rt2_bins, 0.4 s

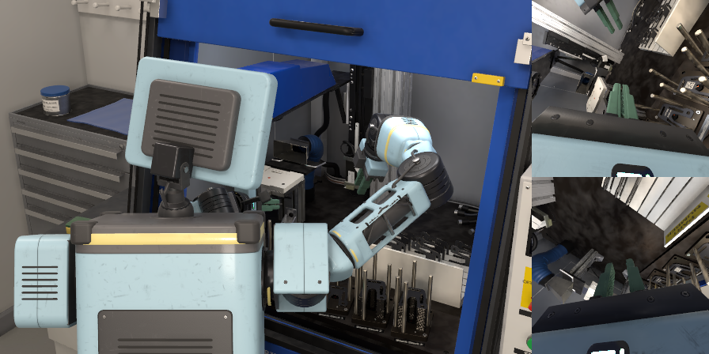R 595 -406 233, 33 26 -91, -91 -15 -38, 22. L 460 -179 245, 72 -60 -33, -43 -2 -90, 2. Base. Camera -1247 -243 1083, 91 4 -41, 4 -100 -2

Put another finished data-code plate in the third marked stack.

0 124 45 100 107 166 45 203 116 133 114 199 113 101 255 128 128 128
